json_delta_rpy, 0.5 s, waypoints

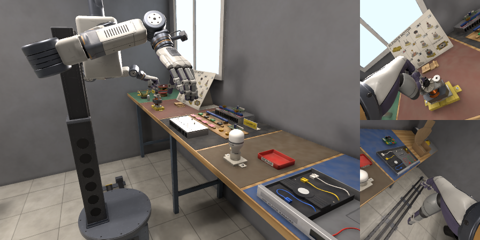R 213 -623 1112, 1 0 -100, 26 -97 0, 96, tips 15 -12 123, 21 106 124, 4 106 125, -13 107 122, -28 104 102. L 437 341 950, 31 -6 -95, -95 -2 -31, 0, tips 21 -44 80, 18 -41 122, 6 -44 75, -10 -40 66, -22 -39 60. Camera -48 -1209 1237, 38 87 -31, 91 -40 -3

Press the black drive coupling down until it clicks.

{"right": {"position": {"x": 1.1, "y": 0.8, "z": 0.2}, "rotation": {"roll": 0.0, "pitch": 0.1, "yaw": 0.0}, "thumb": {"thumb_x": -0.1, "thumb_y": 0.0, "thumb_z": 0.0}}, "left": {"position": {"x": 0.3, "y": 1.2, "z": 1.1}, "rotation": {"roll": 0.0, "pitch": 0.5, "yaw": 0.1}, "thumb": {"thumb_x": 0.2, "thumb_y": 0.0, "thumb_z": -0.4}, "index": {"index_x": -2.0, "index_y": -2.4, "index_z": 0.4}, "middle": {"middle_x": 0.3, "middle_y": -0.2, "middle_z": 0.7}, "ring": {"ring_x": 0.0, "ring_y": 0.0, "ring_z": -0.1}, "little": {"little_x": 0.1, "little_y": 0.0, "little_z": -0.1}}}
